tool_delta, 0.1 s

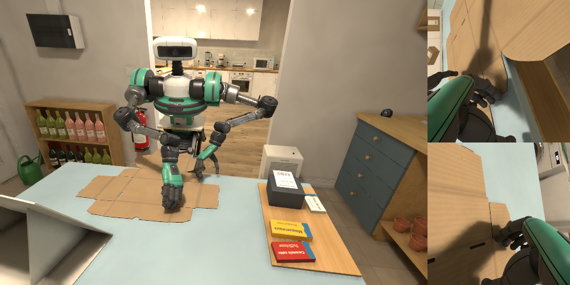R -153 518 585, -37 92 -15, 60 11 -79, 62, tips 15 8 125, 22 84 125, 4 85 125, -12 86 122, -28 88 109. L -1 517 759, 26 91 -34, 96 -19 22, 61, tips 15 -8 125, 21 -83 125, 4 -86 125, -12 -86 122, -27 -88 109. Base. Camera 1341, 2 43 90, 100 -4 0

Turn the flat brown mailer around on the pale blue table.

R493495481503501498498t500500500i504496500m500500500r500500500l500500500 L491504480499501501505t500500500i503491500m500500500r500500500 B500500500
